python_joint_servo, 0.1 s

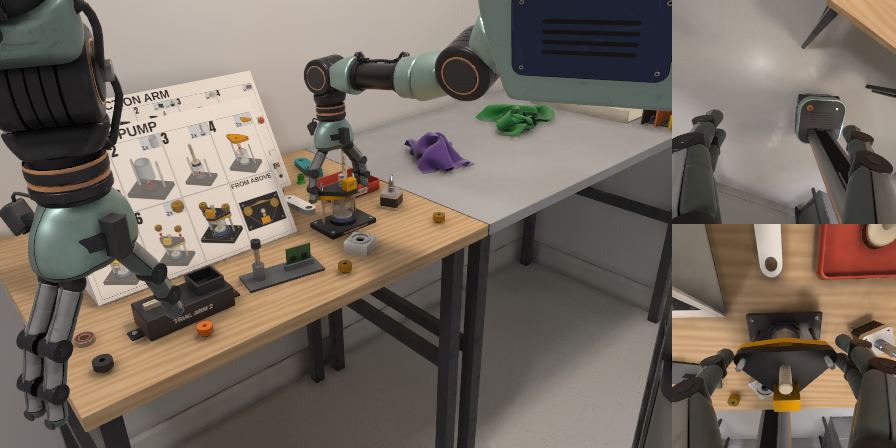R joints 33 19 51 17 -90 102, 552 -405 85, -6 3 -100, -40 -91 0, 113, tips 0 -66 146, 12 64 147, -12 64 147. L joints -40 133 126 -85 34 -41, 377 356 265, 0 0 -100, 0 -100 0, 126, tips 0 75 145, 12 -74 147, -12 -74 147. Torso joints 862. Base. Camera 4 639 586, 42 -79 -45, -89 -45 -5
right.servo_j([0.573, 0.329, 0.896, 0.293, -1.563, 1.783])
right.gripper.move(0.113)
right.move_thumb(0.000, -0.066, 0.146)
right.move_index(0.012, 0.064, 0.147)
right.move_middle(-0.012, 0.064, 0.147)
left.servo_j([-0.696, 2.318, 2.192, -1.481, 0.599, -0.714])
left.gripper.move(0.126)
left.move_thumb(0.000, 0.075, 0.145)
left.move_index(0.012, -0.074, 0.147)
left.move_middle(-0.012, -0.074, 0.147)
torso.move(0.862)
base.move(0.000, 0.000, 0.000)

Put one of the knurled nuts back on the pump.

right.servo_j([0.556, 0.344, 0.998, 0.310, -1.647, 1.805])
right.move_index(0.012, 0.065, 0.146)
left.servo_j([-0.696, 2.316, 2.193, -1.483, 0.600, -0.713])
